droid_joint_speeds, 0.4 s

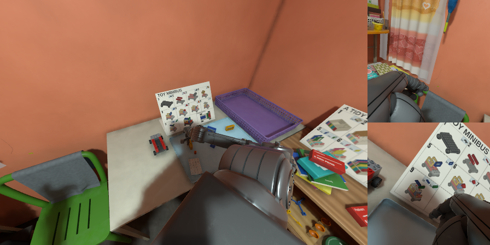R joints -28 52 8 116 10 -54 64, 411 -445 833, 18 -3 -98, 82 -54 17, 55, tips 13 -8 104, 13 83 106, 5 36 62, -8 34 55, -18 33 50. L joints -23 68 56 128 89 -65 68, 427 344 1199, 35 -72 -59, -90 -43 -1, 81, tips 13 10 103, 18 -89 104, 3 -89 105, -11 -90 102, -24 -88 86. Torso joints 752. Base. Head -50 44. Camera 105 -63 1427, 47 -55 -69, -76 -65 0

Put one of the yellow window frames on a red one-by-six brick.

[-0.14, 0.00, 0.08, -0.10, 0.17, 0.17, -0.07, 0.32, 0.000, 0.000, 0.000, 0.000, 0.000, 0.000, 0.000, 0.000, 0.000, 0.000, 0.000, 0.000, 0.000, 0.000, 0.000, 0.00, 0.00, 0.00, 0.00, 0.00, 0.00, 0.00, 0.00, 0.000, 0.000, 0.000, 0.000, 0.000, 0.000, 0.000, 0.000, 0.000, 0.000, 0.000, 0.000, 0.000, 0.000, 0.000, 0.000, 0.000, 0.000, 0.000, 0.00, 0.00]
